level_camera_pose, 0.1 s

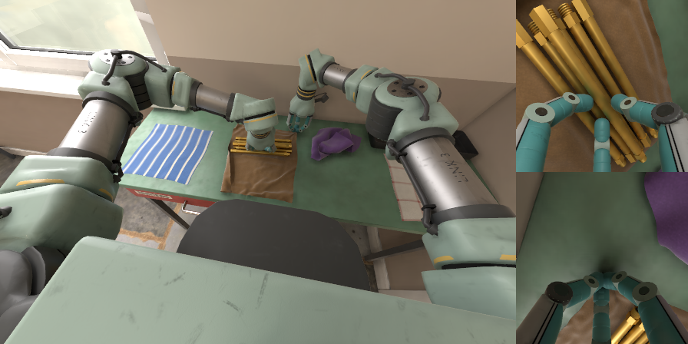R 157 484 538, 0 100 3, -15 3 -99, 0, tips 0 -5 148, 5 4 147, -9 4 148. L 14 471 435, 4 90 43, 9 -43 90, 23, tips 0 20 147, 17 -10 146, -17 -10 146. Base. Head 10 56. Camera 1243, 0 83 56, 100 0 0
R539621384500600503485503401000t500500500i500500500m500500500 L503618359504590543509457590023t500500500i500500500m500500500 B500500500 E500500

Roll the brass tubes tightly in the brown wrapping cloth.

R539621385500600503485503401049t500532475i465478463m538478463 L503618359504590543509457590029i504499501m496499501
